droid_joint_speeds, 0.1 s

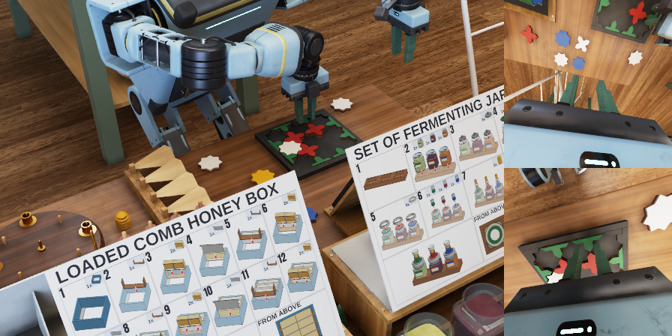R joints 130 4 -103 106 -84 76 109, 380 53 37, 0 -1 -100, 15 99 -1, 24. L joints 139 32 -86 81 103 -106 -46, 563 193 240, 0 1 -100, -99 13 0, 34. Torso joints 357. Base. Camera 1609 -983 1132, -65 45 -62, 61 79 -6

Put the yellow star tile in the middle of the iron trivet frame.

[0.10, 0.59, -0.04, 0.28, 0.04, 0.01, -0.25, 0.47, -0.01, -0.01, -0.01, -0.01, -0.01, 0.01, 0.00, 0.69, 0.004, 0.000, 0.000, 0.00]
